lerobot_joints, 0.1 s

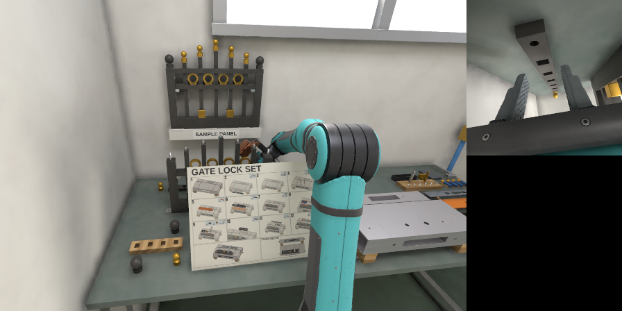R joints 28 12 104 46 77 -115, 716 -178 53, 25 66 -71, -94 34 -1, 42. Base. Camera -70 323 615, 78 -44 -44, -47 -88 3
{"j1.pos": 28.5, "j2.pos": 11.9, "j3.pos": 104.0, "j4.pos": 45.8, "j5.pos": 77.3, "j6.pos": -114.7, "grip.pos": 38, "forward.pos": 0.0, "left.pos": 0.0, "turn_left.pos": 0.0}

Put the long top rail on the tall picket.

{"j1.pos": 26.8, "j2.pos": 12.4, "j3.pos": 105.5, "j4.pos": 46.7, "j5.pos": 74.7, "j6.pos": -115.1, "grip.pos": 38, "forward.pos": 0.0, "left.pos": 0.0, "turn_left.pos": 0.0}
